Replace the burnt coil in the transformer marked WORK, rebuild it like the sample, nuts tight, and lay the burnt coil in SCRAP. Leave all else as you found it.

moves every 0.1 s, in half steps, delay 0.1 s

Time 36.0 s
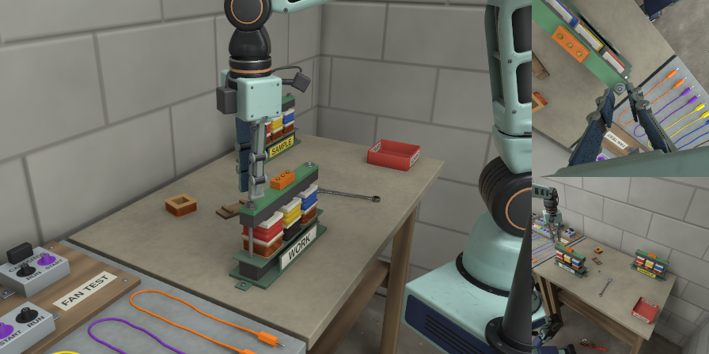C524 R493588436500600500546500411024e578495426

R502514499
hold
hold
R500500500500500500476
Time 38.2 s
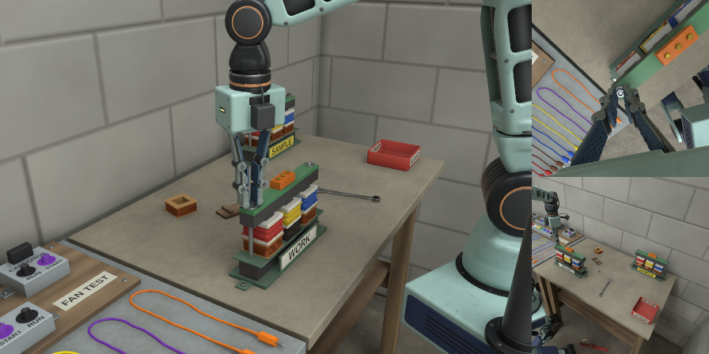C524 R493590436499600500576501565012e578496428

R504500498502394499500
R504500500502396499500
R504500500501394497500
R504500500501394497500
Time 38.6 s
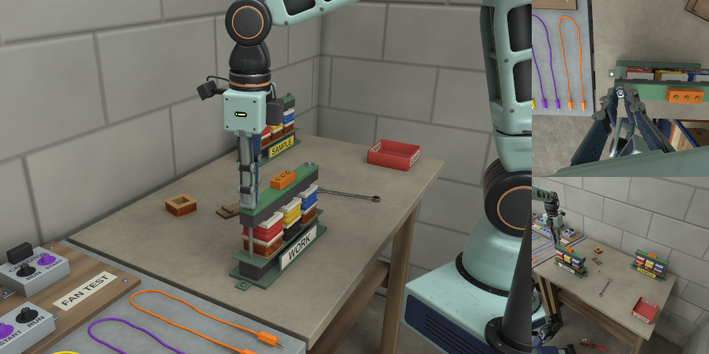C524 R493590436499600500516500599012e578496428

R504500500502394499500
R504500500502392499500
R504500503502394499500
R504500503502394499500
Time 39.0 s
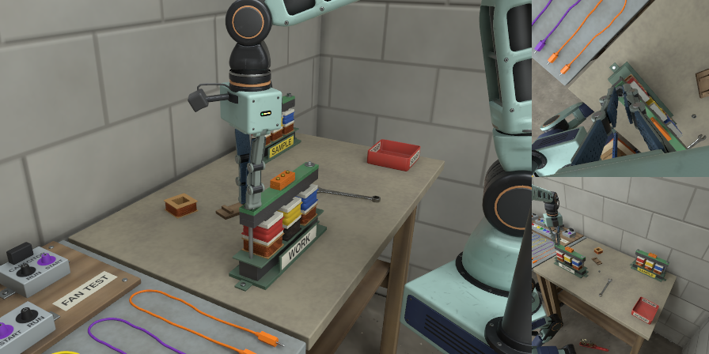C524 R493590435499600499433500574012e578496429

R504500503504394498500
R504500503504394498500
R504500503502394499500
R502500504502392499500
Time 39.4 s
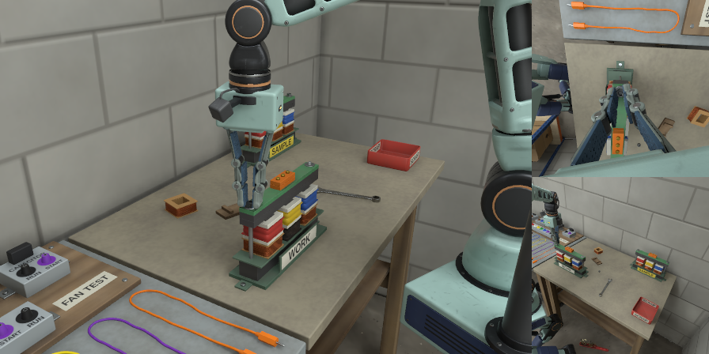C524 R493590435500600500401500515012e578496430

R502500504502394499500
R502500504502396499500
R501500502502402499500
R501500502502436499500
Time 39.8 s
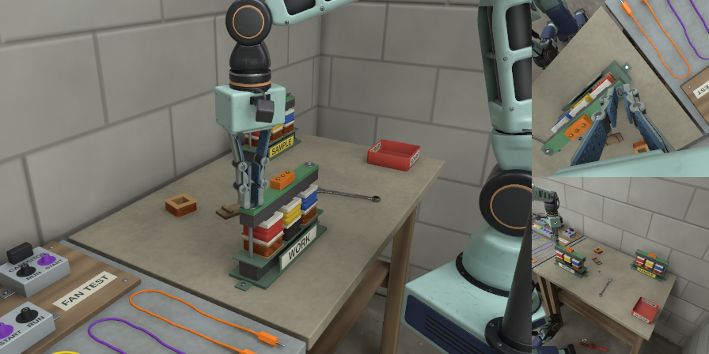C524 R493590435500600499420499440012e578496431

R501500502502476499500
hold
hold
R501500502500502500510
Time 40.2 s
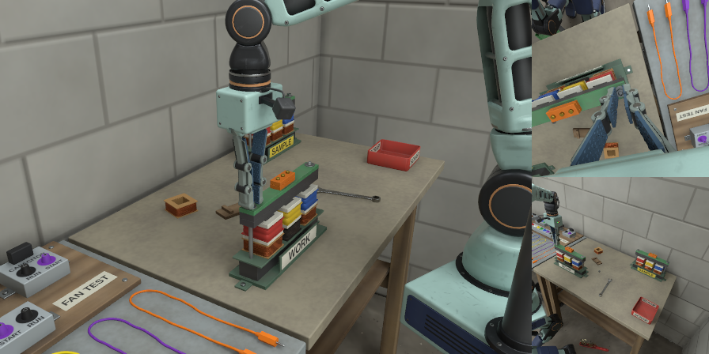C524 R493590435500600500440500420012e578496432

hold
hold
hold
R499500498500508500500
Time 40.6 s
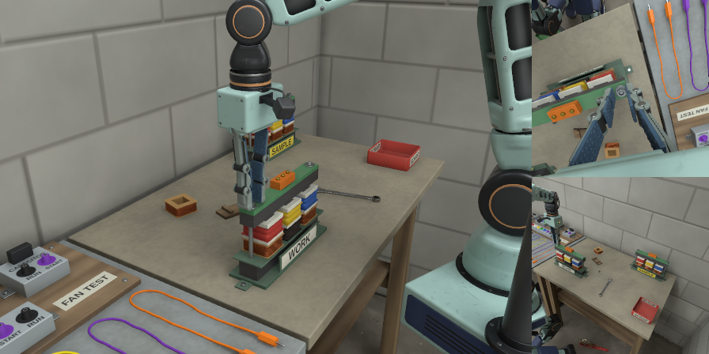C524 R493590436500600500440500420022e578496432

R499500498500544500500
R500500500500584500500
R500500500500604500500
R500500500500608500500
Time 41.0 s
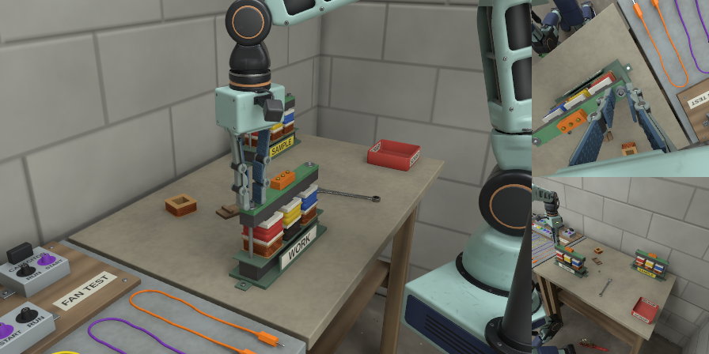C524 R493590436500600500413500452022e578496431

R498500501500608500500
R500500500498606501500
R500500500498608501500
R500500500500608500500
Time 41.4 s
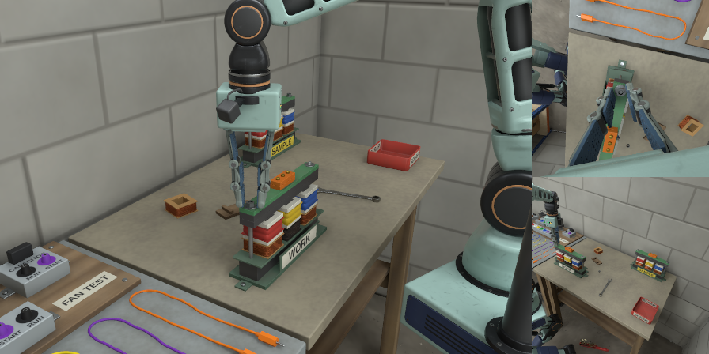C524 R493590436500600500402500520022e578496430

R500500500500608500500
R500500500500606500500
R500500500498606501500
R500500500498608501500
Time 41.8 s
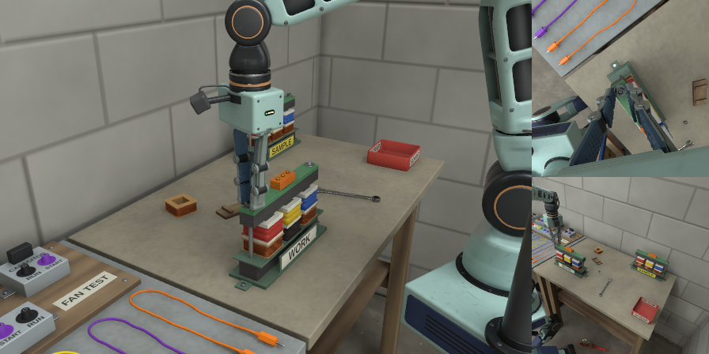C524 R493590436500600500455500589022e578496429

R500500500500608500500
R500500500500610500500
R500500500500608500500
R500498500498606501500
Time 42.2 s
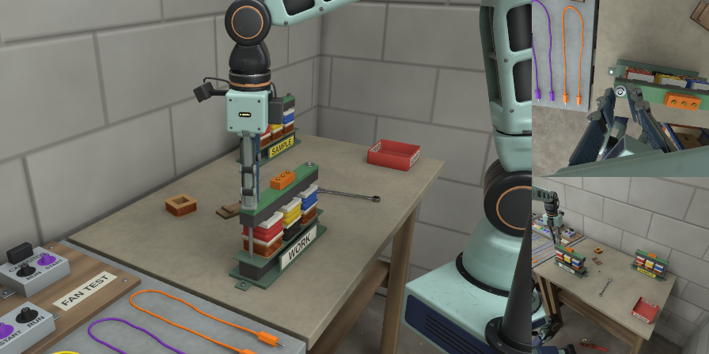C524 R493590436500600500525500597022e578496428

R500500500498608501500
R500500500500608500500
R500500500500606500500
R500500500498608501500
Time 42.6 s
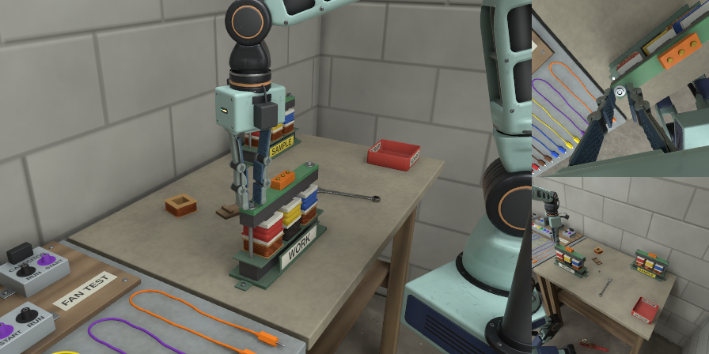C524 R493590436500600500591500542022e578496427

R500500500498608501500
R500500500500608500500
R499500498500610500500
R500500500498608501500
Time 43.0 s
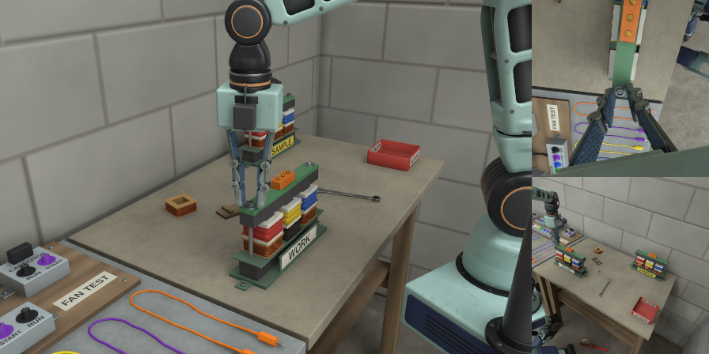C524 R493590436500600500593500463022e578496427

R500500500498608501500
R500500500500600500500
R500500500500562500500
R500500500500522500500
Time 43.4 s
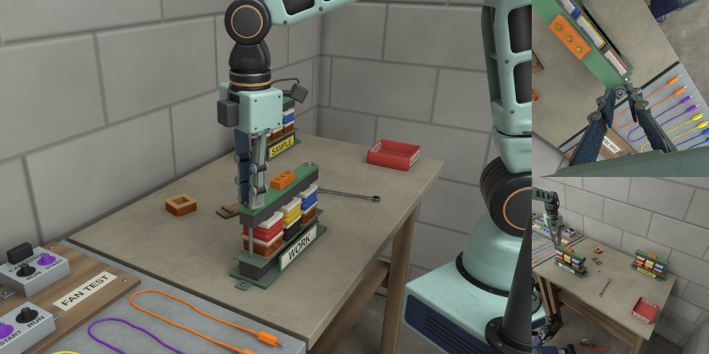C524 R493590436500600500543500410022e578496426

hold
R500500500500498500478
R500500500500498500500
hold
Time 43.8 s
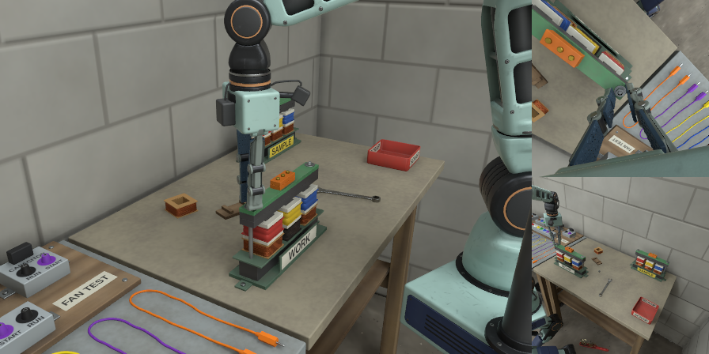C524 R493590436500600500539500408021e578496426

hold
hold
hold
R500500500500492500500
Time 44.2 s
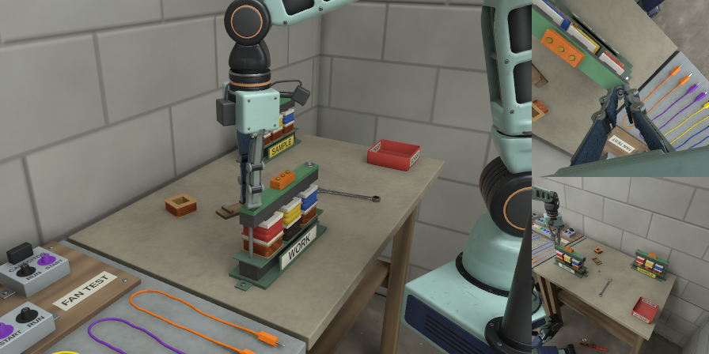C524 R493590436500600500539500408012e578496426

R500500500500456500500
R500500500500416500500
R500500500500396500500
R502500499502394499500
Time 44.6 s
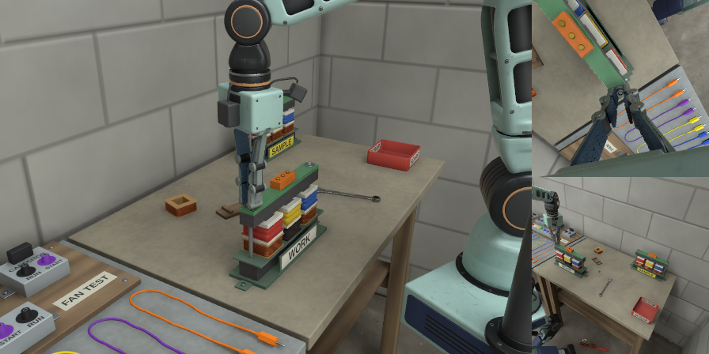C524 R493590436500600500574500433012e578496427

R502500499502394499500
R502500499500392500500
R502500499500392500500
R502500499502392499500
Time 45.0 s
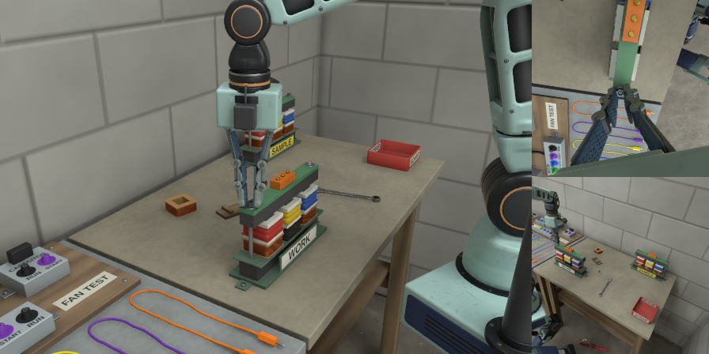C524 R493590436500600500600500506012e578496428

R502500499502392499500
R502500499502390499500
R502500499502392499500
R502500499501392497500
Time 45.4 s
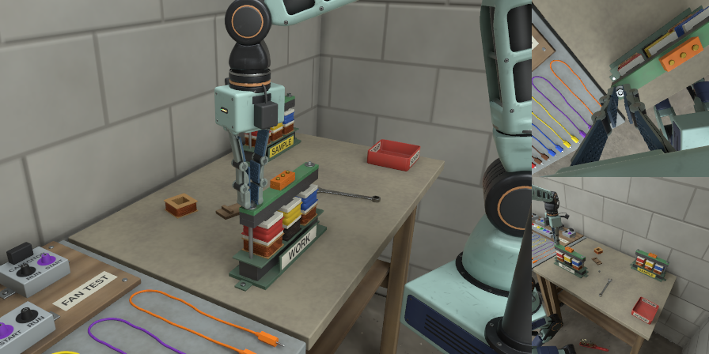C524 R493590436499600500565500576012e578496428

R502500499501392497500
R502500499502390499500
R503500501500394500500
R503500501502394499500
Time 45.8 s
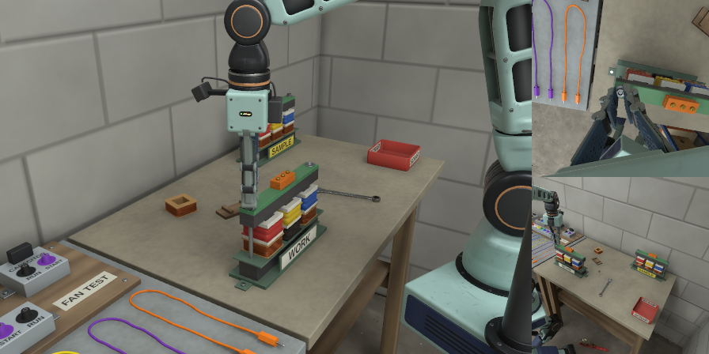C524 R493590436500600500499500600012e578496429

R503500501502392499500
R503500501502392499500
R503500501502394499500
R503500501502392499500
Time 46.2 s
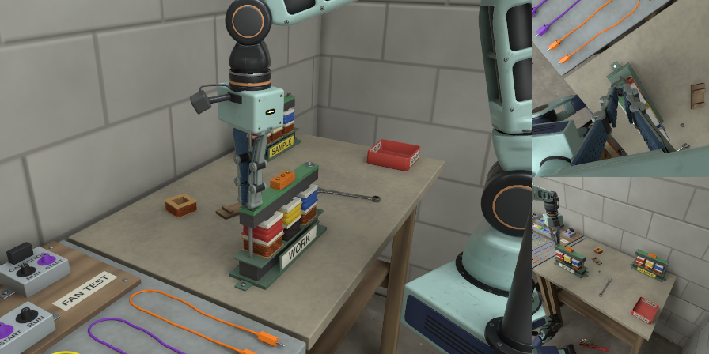C524 R493590436499600500428500569012e578496430

R503500501502392499500e498500496
R503500501502390499500
R503500501502392499500
R501500502502392499500
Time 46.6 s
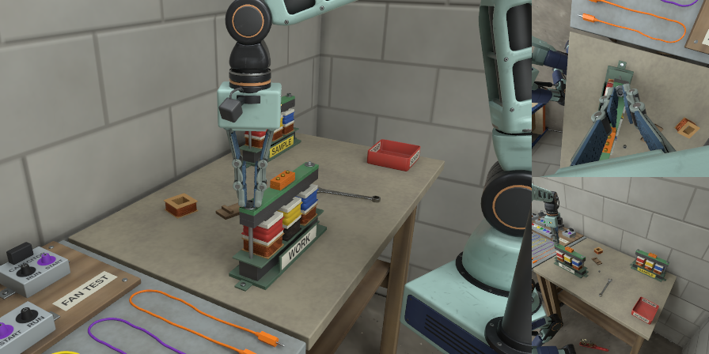C524 R493590436500600499401499485012e578496430

R501500502502394499500
R501500502502402499500
R501500502502436499500
hold
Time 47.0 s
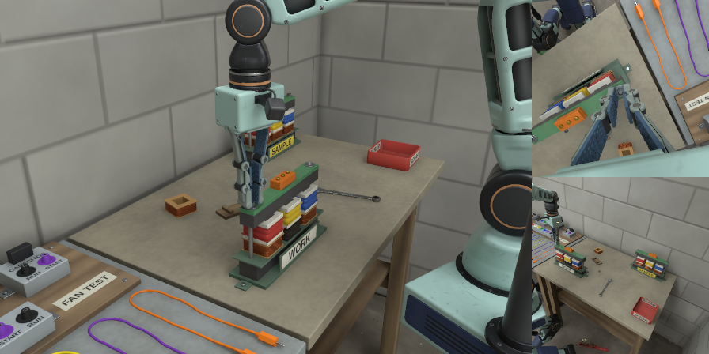C524 R493590436500600499437499422012e578496431

hold
hold
R500500500500500500510
hold
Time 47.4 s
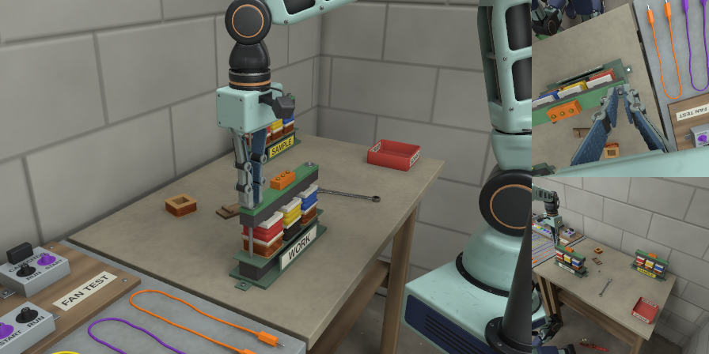C524 R493590436500600500440500420012e578496431

hold
hold
R500500500500524500500
R500500500500566500500
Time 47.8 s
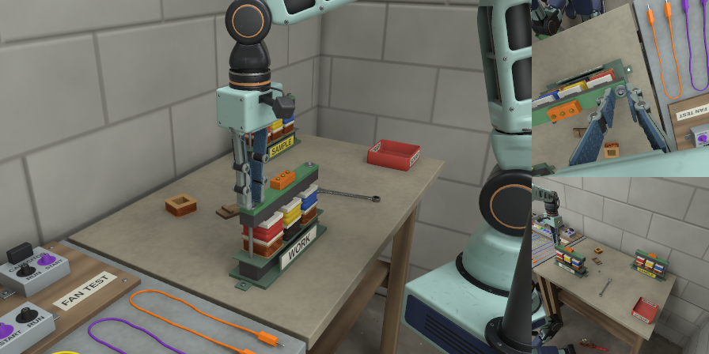C524 R493590436500600500439500421022e578496431

R500500500500598500500
R500500500500608500500
R500500500500608500500
R500500500500606500500
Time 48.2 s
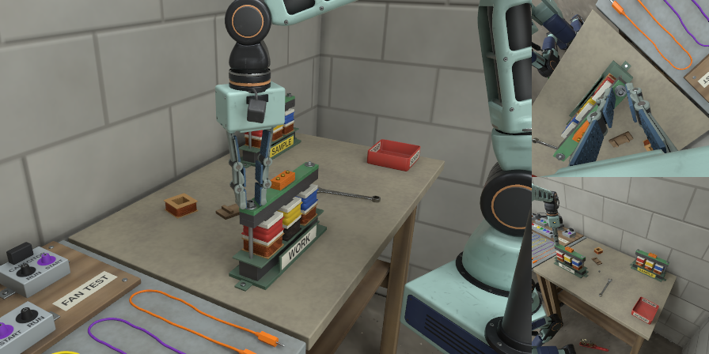C524 R493590436500600500404500470022e578496430

R500500500498606501500
R500500500498606501500
R500500500500608500500
R499500498500608500500
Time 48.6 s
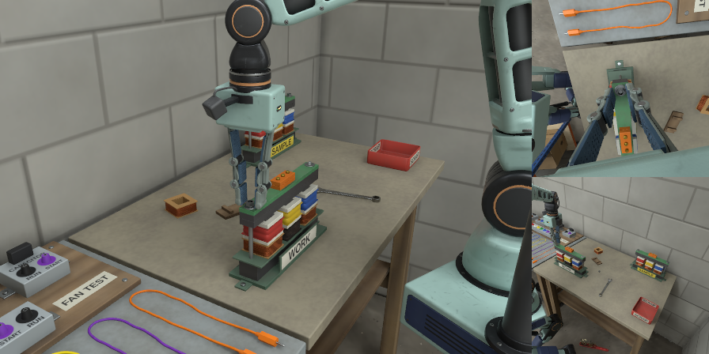C524 R493590436500600500418500557022e578496429

R500500500500608500500
R500500500498606501500
R500500500498608501500
R500500500500608500500
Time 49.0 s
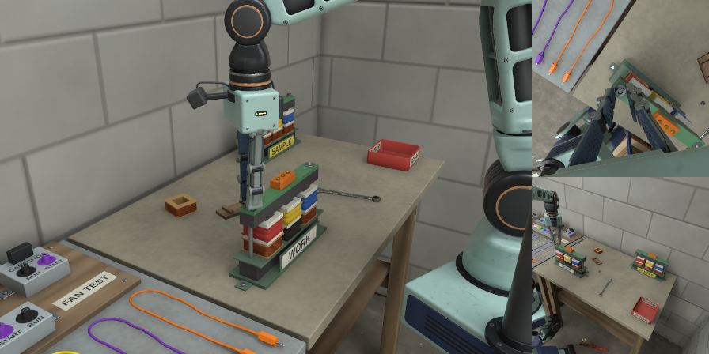C524 R493590436500600500474500597022e578496429

R500500500500608500500
R500500500498606501500
R500500500498606501500
R500500500500608500500
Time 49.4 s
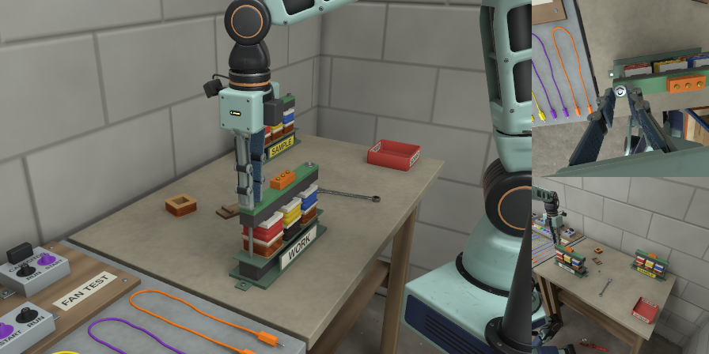C524 R493590436500600500560500580022e578496428

R500500500500608500500
R500500500498606501500
R500500500498608501500
R500500500498610501500
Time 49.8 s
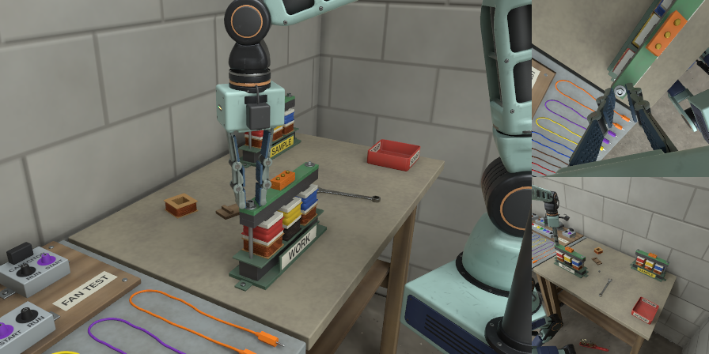C524 R493590436500600500597500523022e578496427

R500500500500608500500
R500500500500608500500
R500500500500608500500
R500500500498608501500
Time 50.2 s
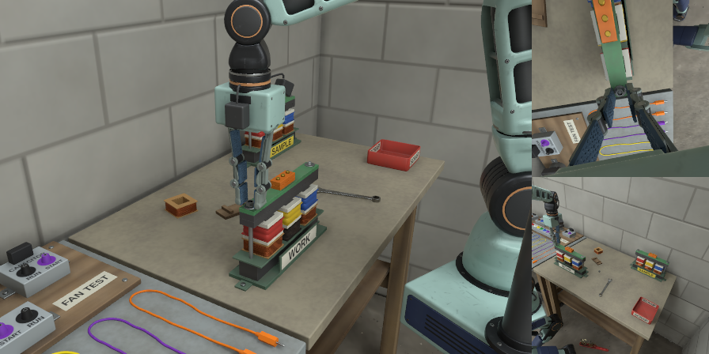C524 R493590436500600500578500437022e578496426

R500500500498584501500
R500500500500540500500
R500500500500512500500
hold
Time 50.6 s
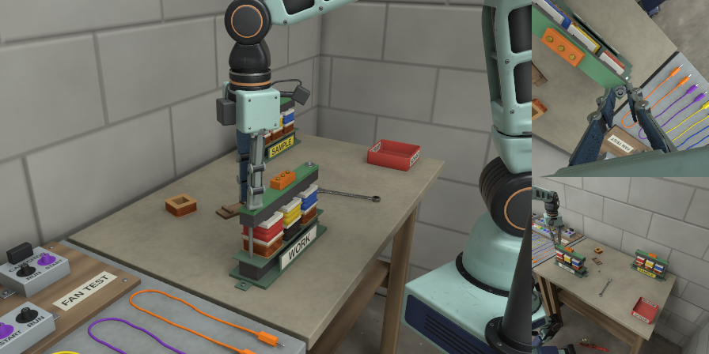C524 R493590436500600500540500408022e578496426

R500500500500500500478
hold
hold
hold
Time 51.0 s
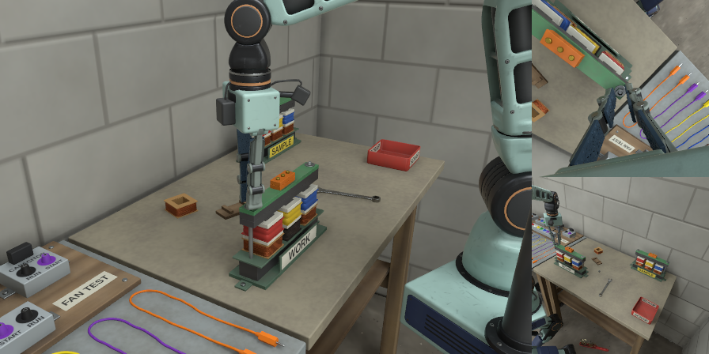C524 R493590436500600500539500408013e578496426

hold
hold
R500500500500474500500
R500500500500432500500
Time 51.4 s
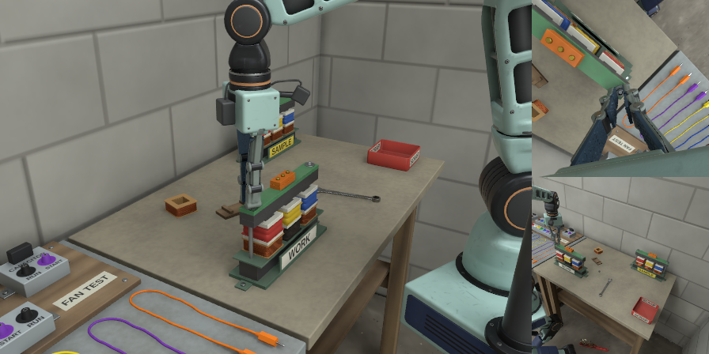C524 R493590436500600500539500408012e578496426

R500500500502404499500
R500500500502394499500
R502500499502392499500
R502500499500392500500
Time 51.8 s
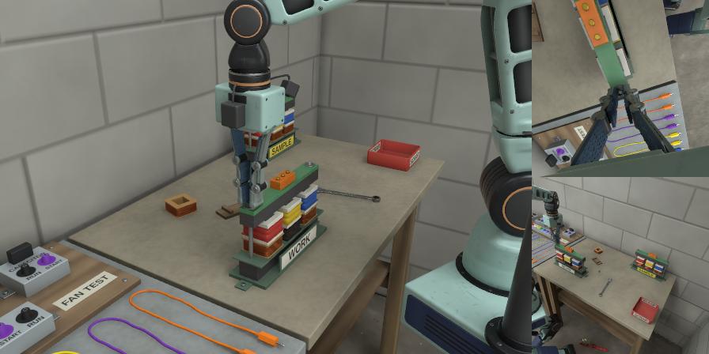C524 R493590436500600500585500448012e578496427

R502500499500392500500
R502500499502392499500
R502500499502392499500
R502500499502392499500
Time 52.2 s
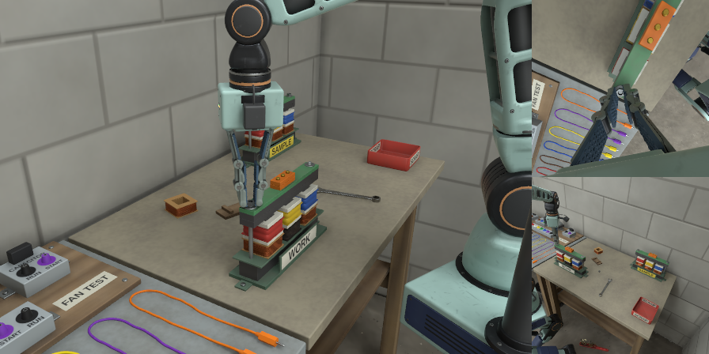C524 R493590436500600500597500526012e578496427

R502500499501392497500
R502500499501392497500
R502500499502392499500
R502500499500392500500
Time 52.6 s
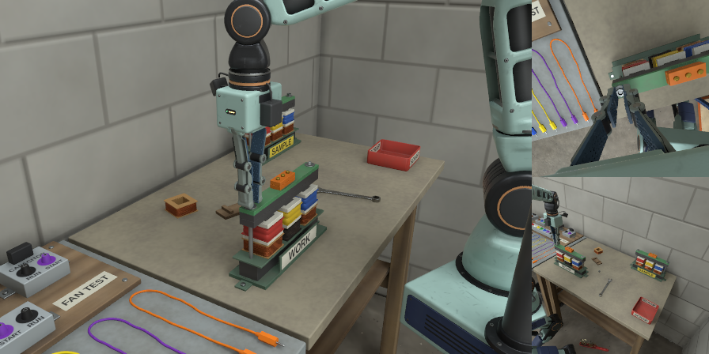C524 R493590436500600500548500588012e578496428

R502500499502392499500
R502500499502392499500
R502500499501392497500
R502500499501392497500
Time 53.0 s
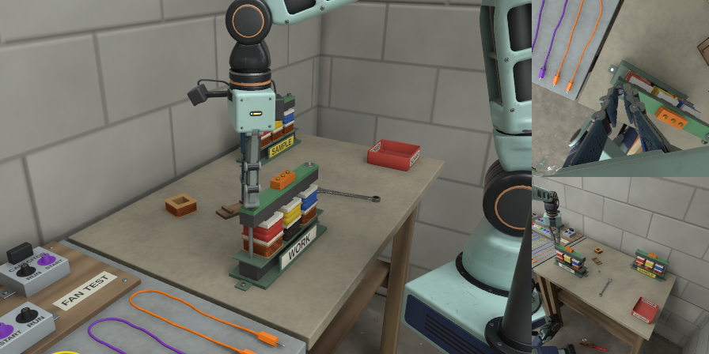C524 R493590436499600500471500596012e578496429

R502500499502392499500
R502500499500392500500
R502500499502392499500
R502500499502392499500
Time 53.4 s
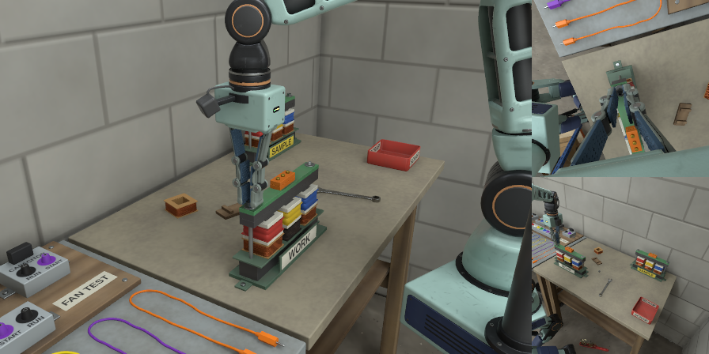C524 R493590436500600500407500536012e578496430

R500500500502392499500
R501500502500394500500
R500500500502392499500
R500500500502392499500
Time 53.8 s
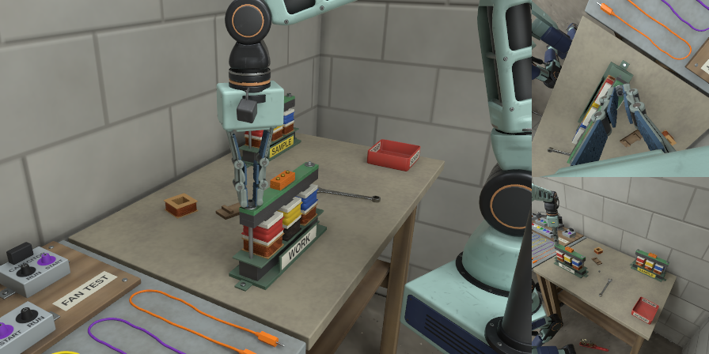C524 R493589436500600500409499458012e578496431

R500500500500414500500
R500500500500460500500
hold
hold
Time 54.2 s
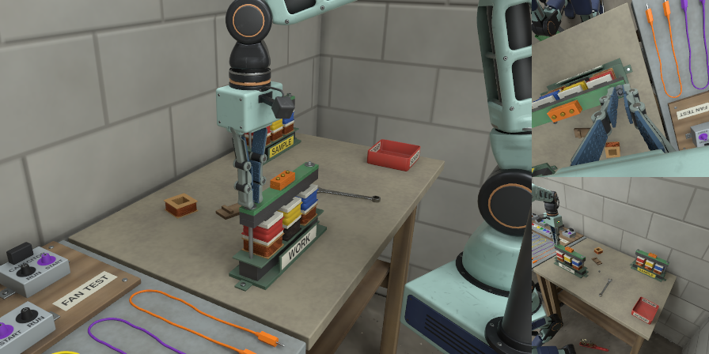C524 R493589436500600500440500420012e578496432

R500500500500500500510
hold
hold
hold
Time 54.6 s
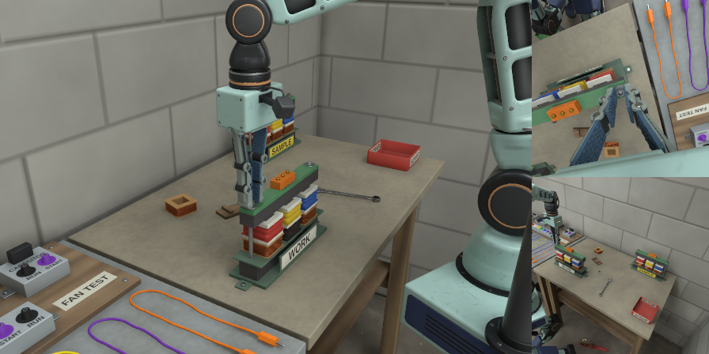C524 R493589436500600500440500420022e578496432

R500500500500508500500
R500500500500546500500
R500500500500588500500
R500500500498608501500
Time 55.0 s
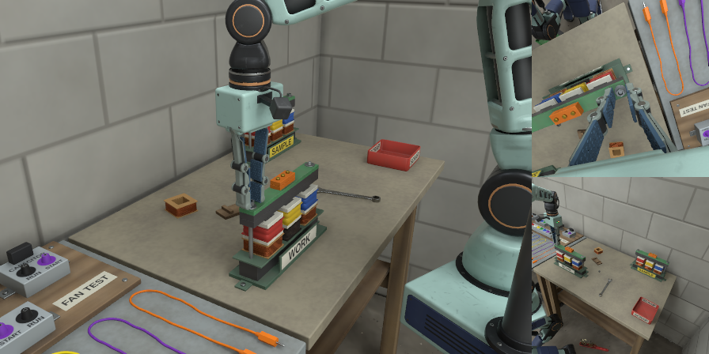C524 R493590436500600500423500436022e578496431

R500500500498610501500
R500500500500614500500
R500500500500612500500
R500500500498612501500
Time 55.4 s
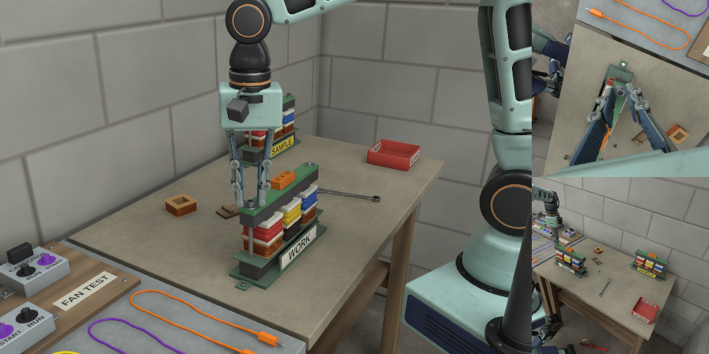C524 R493590436500600500401500514022e578496430

R501500502498614501500
R500500500500612500500
R500500500500612500500
R500500500498610501500
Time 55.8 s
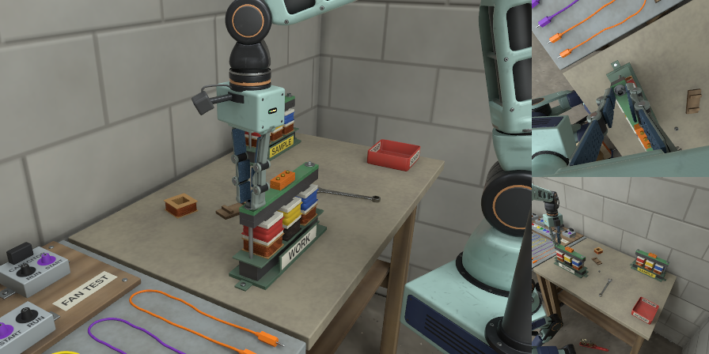C524 R493590436500600500445500583022e578496429

R500498500498610501500
R500498500498612501500
R499500498498612501500
R500502500500612500500
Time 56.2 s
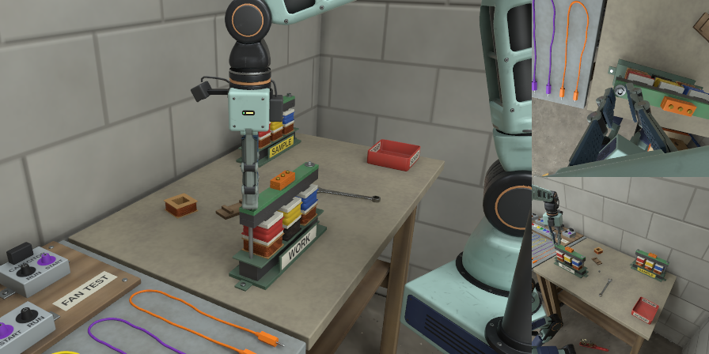C524 R493589436500600500514500599022e578496429

R500500500499614498500
R500500500498612501500
R500500500498612501500
R500500500500610500500
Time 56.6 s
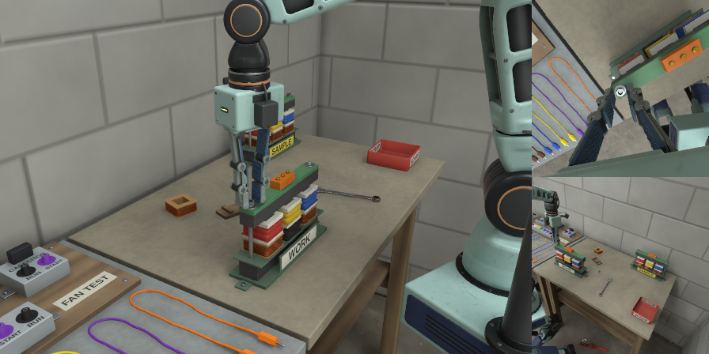C524 R493590436500600500583500555022e578496428

R500500500500604500500
R500500500500568500500
hold
hold
